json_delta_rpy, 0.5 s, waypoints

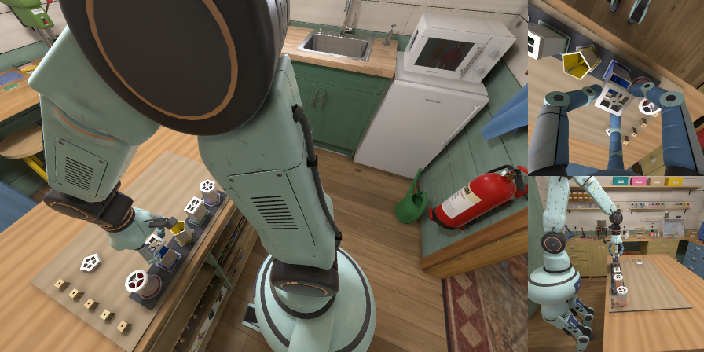R 344 87 142, 0 1 -100, 2 100 1, 47, tips 0 -31 146, 28 15 146, -28 15 146. Base. Camera 2 141 669, 24 -57 -78, -92 -39 0

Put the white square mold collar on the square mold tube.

{"arm": {"position": {"x": -0.9, "y": -0.6, "z": -9.2}, "rotation": {"roll": -0.7, "pitch": -0.3, "yaw": 0.8}, "grip": 0.22, "thumb": {"thumb_x": 0.0, "thumb_y": 5.9, "thumb_z": -1.6}, "index": {"index_x": -9.8, "index_y": -4.9, "index_z": -3.3}, "middle": {"middle_x": 9.8, "middle_y": -4.8, "middle_z": -3.1}}, "base": {"forward": 0.0, "left": 0.1, "turn_left": 0.0}}
